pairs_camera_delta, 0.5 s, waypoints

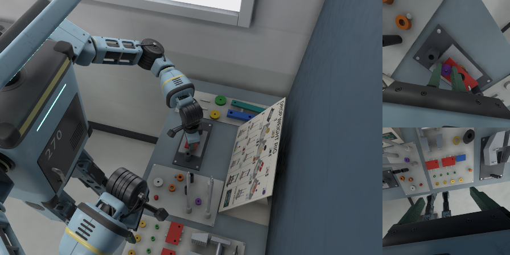R -147 256 886, -1 58 81, -22 79 -57, 110. L -3 70 1332, -1 58 81, -24 -79 56, 23. Base. Camera 1182, 1 -58 -81

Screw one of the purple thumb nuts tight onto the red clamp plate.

R: position x=+0 y=+0 z=+0 | L: position x=+0 y=+0 z=+0 rotation rx=+0.0 ry=+3.2 rz=+4.5 grip=-10 | base forward=+0 left=+0 turn_left=+0.0
